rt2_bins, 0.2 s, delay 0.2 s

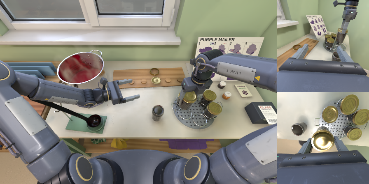R 406 -249 216, 0 0 -100, 18 -98 0, 73. L 452 25 214, 36 -92 -15, -93 -36 0, 96. Base. Head 0 54. Camera 45 -1 756, 58 0 -81, 0 -100 0

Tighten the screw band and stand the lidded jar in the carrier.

0 128 127 127 128 128 129 108 128 128 128 128 128 128 33 128 128 128 128 128
